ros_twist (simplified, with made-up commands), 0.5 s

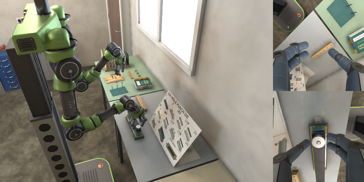R 443 -145 931, 0 0 -100, -100 -5 0, 36, tips 0 -28 146, 12 25 146, -12 26 146. L 445 278 1123, -1 0 -100, 72 70 0, 44, tips 0 31 145, 12 -30 147, -12 -30 146. Base. Camera 131 -1116 1935, 25 78 -57, 95 -32 -2

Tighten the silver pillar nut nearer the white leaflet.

right_twist: {linear: {x: 0.000, y: 0.001, z: 0.000}, angular: {x: 0.00, y: 0.00, z: 0.00}}
right_gripper: {position: 0.020}
right_thumb: {thumb_x: 0.000, thumb_y: 0.011, thumb_z: 0.000}
right_index: {index_x: 0.000, index_y: -0.012, index_z: 0.000}
right_middle: {middle_x: 0.000, middle_y: -0.010, middle_z: 0.000}
left_twist: {linear: {x: 0.000, y: 0.000, z: 0.000}, angular: {x: 0.00, y: 0.00, z: 0.00}}
left_gripper: {position: 0.044}
left_thumb: {thumb_x: 0.000, thumb_y: 0.000, thumb_z: 0.000}
left_index: {index_x: 0.000, index_y: 0.000, index_z: 0.000}
left_middle: {middle_x: 0.000, middle_y: 0.000, middle_z: 0.000}
cmd_vel: {linear: {x: 0.000, y: 0.000}, angular: {z: 0.000}}
